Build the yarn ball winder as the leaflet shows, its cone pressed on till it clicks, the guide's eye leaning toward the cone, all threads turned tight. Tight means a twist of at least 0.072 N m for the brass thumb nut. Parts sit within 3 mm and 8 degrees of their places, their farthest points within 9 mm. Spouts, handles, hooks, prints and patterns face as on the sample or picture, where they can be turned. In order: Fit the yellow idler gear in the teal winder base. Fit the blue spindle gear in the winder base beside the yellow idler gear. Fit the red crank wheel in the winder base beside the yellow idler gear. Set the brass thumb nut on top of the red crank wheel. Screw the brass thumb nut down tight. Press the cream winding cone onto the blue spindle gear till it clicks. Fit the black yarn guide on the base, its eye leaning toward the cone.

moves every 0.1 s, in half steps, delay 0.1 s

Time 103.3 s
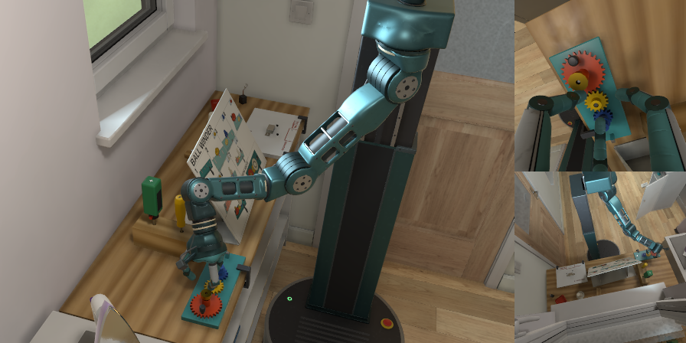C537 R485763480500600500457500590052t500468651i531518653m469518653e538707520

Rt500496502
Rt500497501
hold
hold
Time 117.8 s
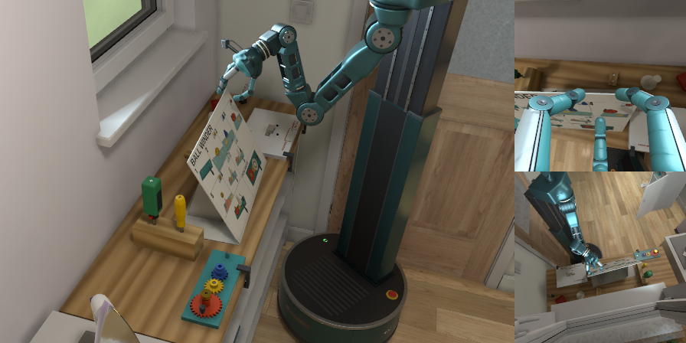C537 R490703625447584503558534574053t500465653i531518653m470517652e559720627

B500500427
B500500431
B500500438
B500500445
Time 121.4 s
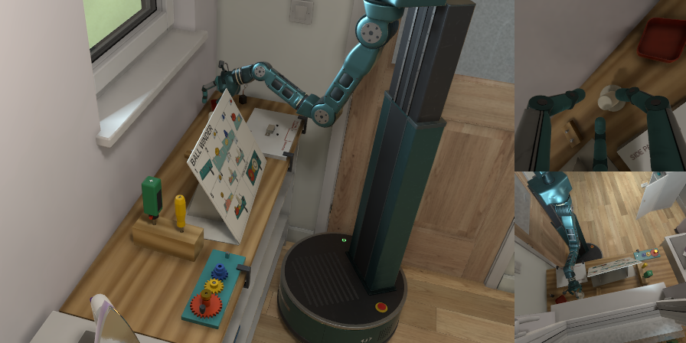C537 R476750679454587519588547500053t500465653i531518653m470517652e574727638

R498548493
R500556496
R501558498
R500554500
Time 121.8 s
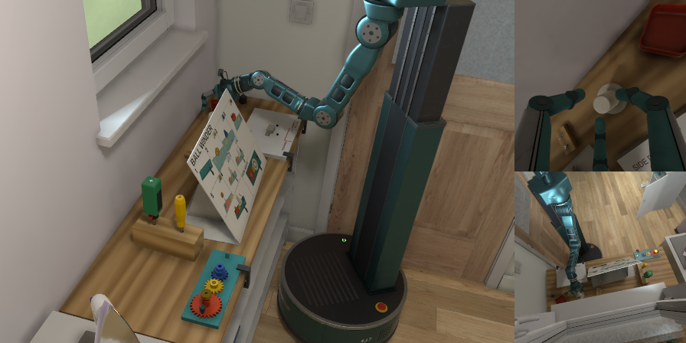C537 R475760678454587519588547500053t500465653i531518653m470517652e575728637

R500542500
R501528498
R502514501
hold
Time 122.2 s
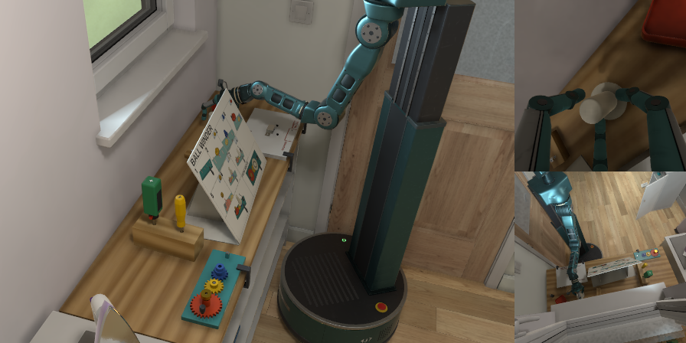C537 R475768678454587519588547500053t500465653i531518653m470517652e576728636

R500500500
hold
Rt500503500i497499500m502499500
Rt500505500i496497500m504498500
Rt500505500
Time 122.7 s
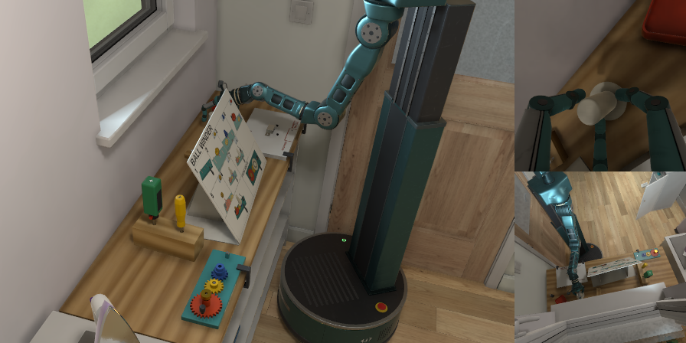C537 R475769678454587519588547500051t500466653i530517652m470517652e576728636

Rt500505500i496497500m504498500
Rt500505500i496497500m504498500
Rt500505500i496497500m504498500
Rt500505500i496497500m504498500
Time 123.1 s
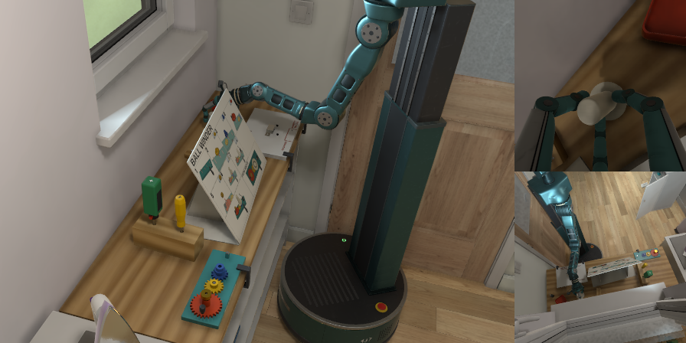C537 R476769678454587519588547500041t500472653i525515653m475515652e576728636

Rt500505500i496497500m504498500
Rt500501500i499499500m501500500
Rt500505498i493496497m505497498
Rt500509496i488493494m511494495
Rt500512495i485491493m514492494
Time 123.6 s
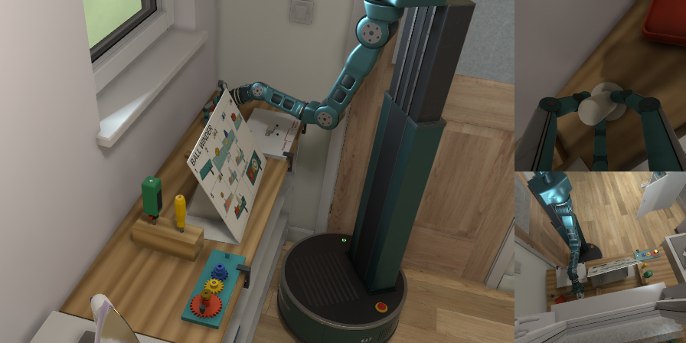C537 R476769678454587519588547500036t500475653i523513653m477513652e576728636

hold
Rt500510496
hold
hold
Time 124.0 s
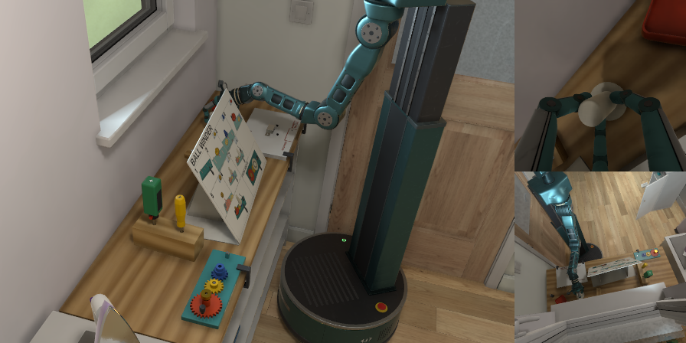C537 R476769678454587519588547500033t500477652i522513652m478513652e576728636

hold
R498480499501500503500
R496454499
R491426496500496504500
R487406495500492506500
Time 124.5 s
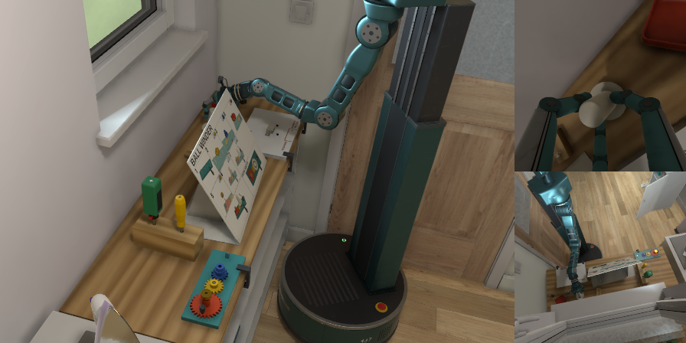C537 R475763678453586520588548500033t500477652i522513652m478513652e576728636

R488394493502490507500
R490392487502490507500
R495392479502488507500
R498392471502486507500
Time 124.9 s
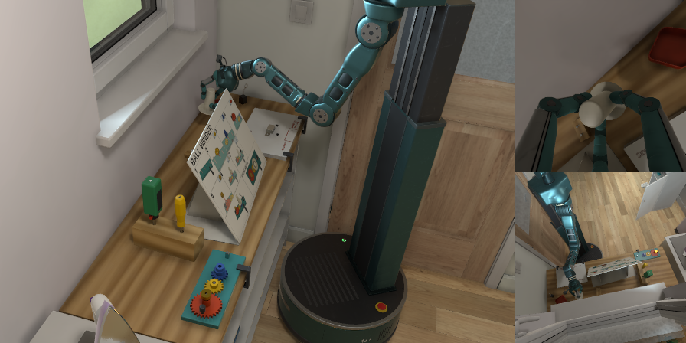C537 R472740676447583517585553507033t500477652i522513652m478513652e573727638

R503394465503484508500
R506400457504482506500
R508404447505482504500
R508410436505482504500
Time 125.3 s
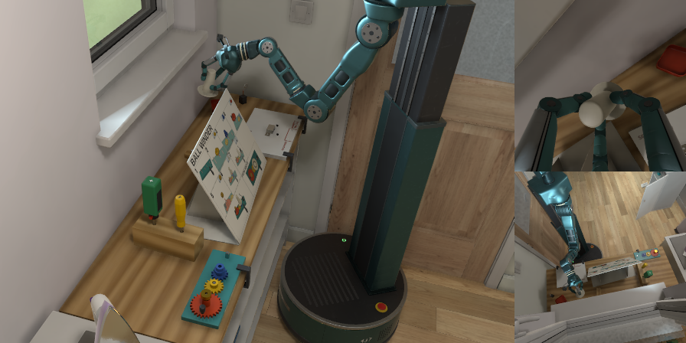C537 R473717667441580512580557519033t500477652i522513652m478513652e567724640

R507418428506480502500
R506426419506478502500
R504436409504476501500
R503446405502476501500
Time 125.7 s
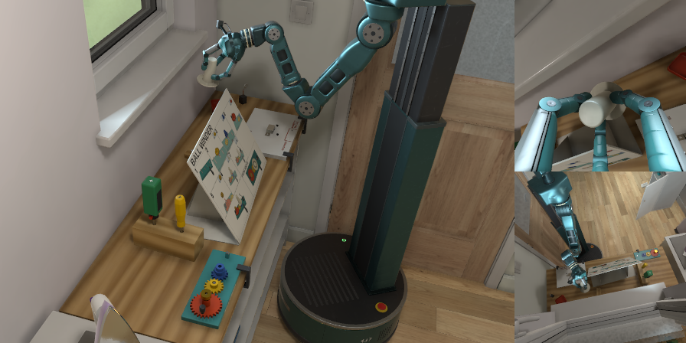C537 R475700650438578507575557533033t500477652i522513652m478513652e559721640

R503454400502478501500
R504462398501478498500
R505472395499478497500
R506478393498478499500
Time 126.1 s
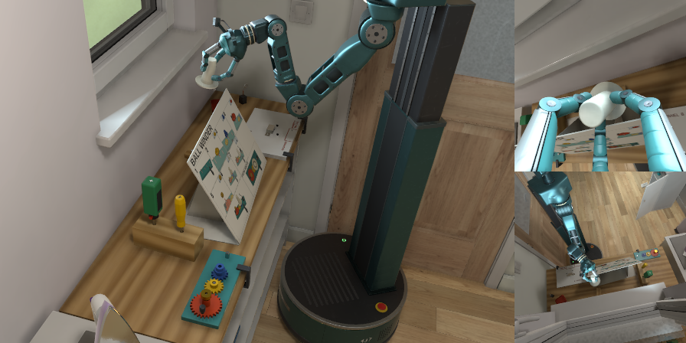C537 R475691628438578497569556546033t500477652i522513652m478513652e551717634

R510484392498478499500m513494494
R513490391498478499500m513494494
R517498393496478499500m513494494
R518504393496478500500i485492493m513494494
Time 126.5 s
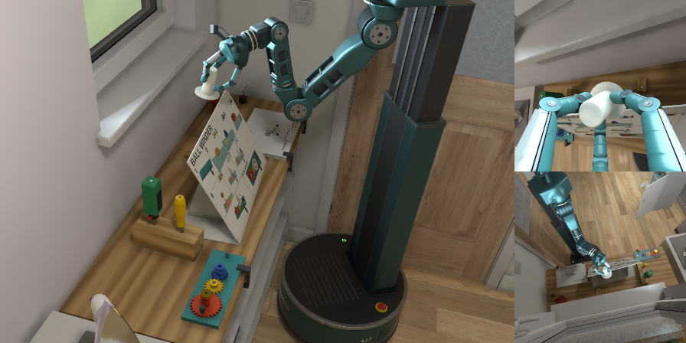C537 R477688607439579488562556555033t500477652i522513652m478513652e547715624

R523510393496478500500i485492493m513494494
R524516402496480499500i485492493m513494494
R515512439i485493493m513494494
Ri485493493m513494494
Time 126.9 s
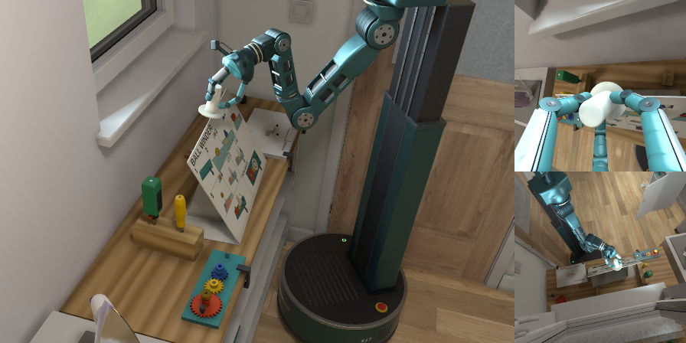C537 R483691583443579476553557563033t500477652i522513652m478513652e550716614

Ri485493493m513494494
Ri485493493m513494494
R499500502500498500500i485493493m514494494
Ri485493493m514494494
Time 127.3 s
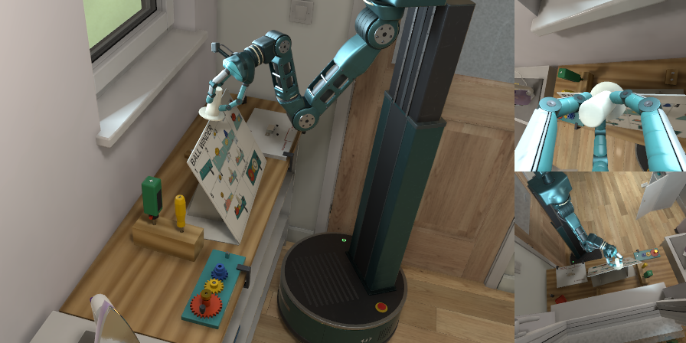C537 R483691582443578476553558563033t500477652i522513652m478513652e550716613

R508506475500496500500i485493493m514494494
R519518436498488499500i485493493m514494494
R526530407497482497500i485493493m514494494
R527538399499480497500i485493493m514494494
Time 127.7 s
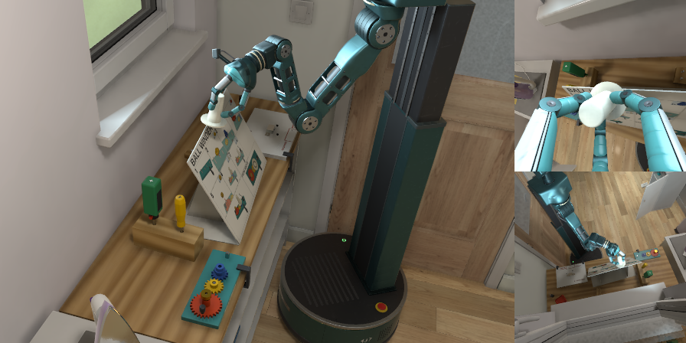C537 R485694573445579471549558566033t500477652i522513652m478513652e552717611

R524542400498482499500i485493493m514494494
R524546402498482499500i485493493m514494494
R519548404501482498500i485493493m514495494
R514552404501482498500t500509497i485493494m514495494
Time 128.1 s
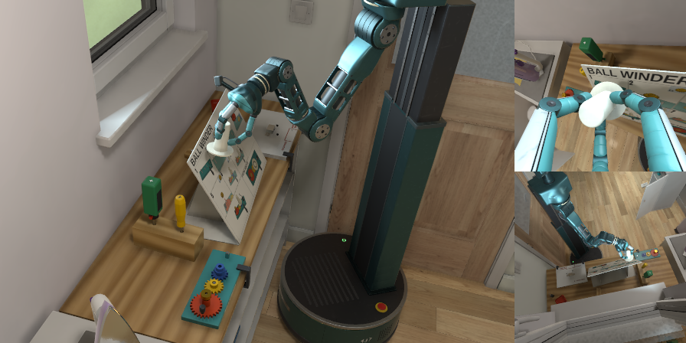C537 R491703551451579464540557571033t500477652i522513652m478513652e560720604

R510556405501482498500i485493494m514495494
R504558407503484497500i485493493m514495494
R499560409503486497500i485493493m514495494
R495562410501486496500i485493493m514495494
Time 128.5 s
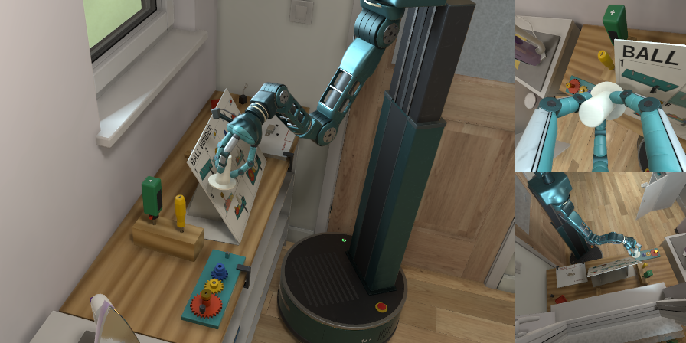C537 R492715530457581461532554577033t500477652i522513652m478513652e563720599

R494564412503488497500i485493493m514495494
R493566413503490497500i485493493m514495494
R494572416503490497500i485493493m514495494
R495576421503490497500i485493493m514495494
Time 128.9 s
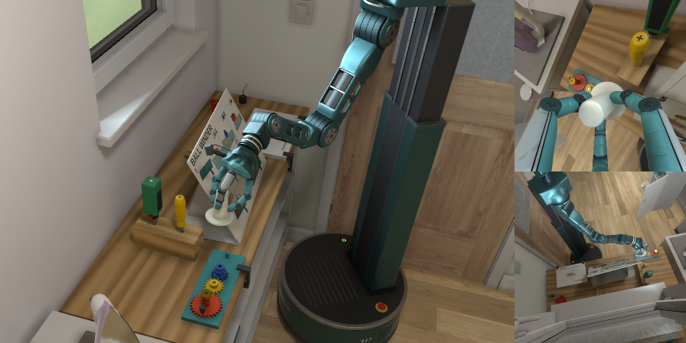C537 R492730511463584460527551581033t500477652i522513652m478513652e562717592

R496578429504492495500i485493493m514495494
R498580441504496495500i485493493m514495494
R502572458503498497500i485493493m514495494
R502554479i485493493m514495494
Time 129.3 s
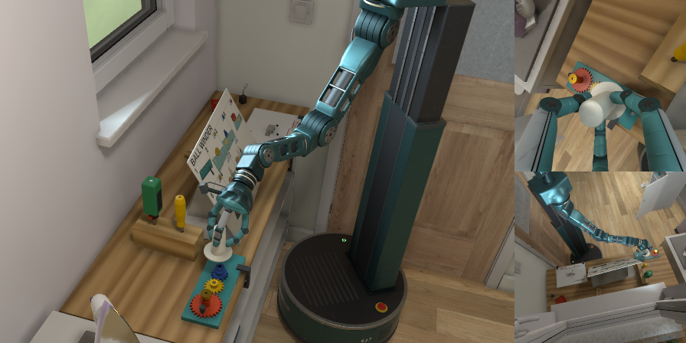C537 R492748497468586461525547585033t500477652i522513652m478513652e559710583

R500532494i485493493m514495494
R500512500500500500500i485493493m514495494
Ri485493493m514495494
Ri485493494m514495494
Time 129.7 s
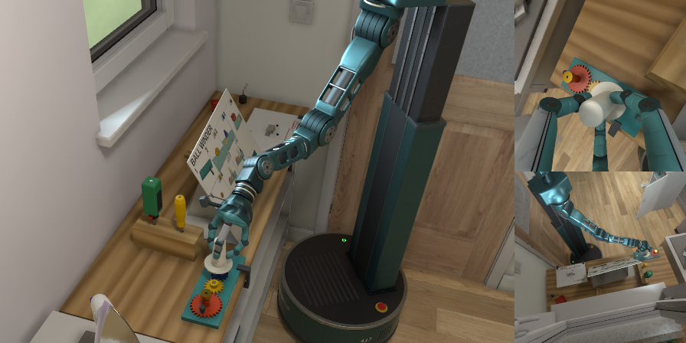C537 R492754495468587462525547585033t500477652i522513652m478513652e559709581

R498500499i485493494m514495494
Ri485493494m514495494
Ri485493493m514495494
Ri485493493m514495494
Ri485493493m514495494
Ri485493493m514495494
